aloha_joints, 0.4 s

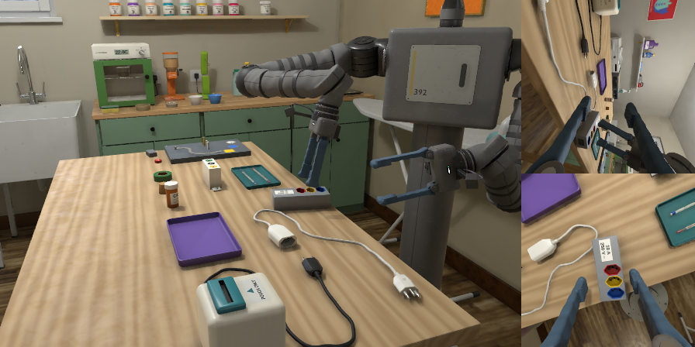R joints 71 58 -77 134 -158 123 86, 426 -262 82, 23 -15 -96, -81 -57 -11, 84. L joints 8 -2 -13 120 -152 78 21, 519 -52 134, 50 -84 -21, -3 -26 97, 68. Camera 1416 136 465, -83 -45 -33, -48 88 -1
[0.137, -0.031, -0.231, 2.090, -2.645, 1.360, 0.359, 0.55, 1.234, 1.016, -1.342, 2.343, -2.756, 2.147, 1.499, 0.68]

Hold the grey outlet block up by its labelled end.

[0.146, -0.042, -0.232, 2.077, -2.671, 1.374, 0.392, 0.55, 1.253, 1.010, -1.362, 2.340, -2.728, 2.131, 1.523, 0.68]
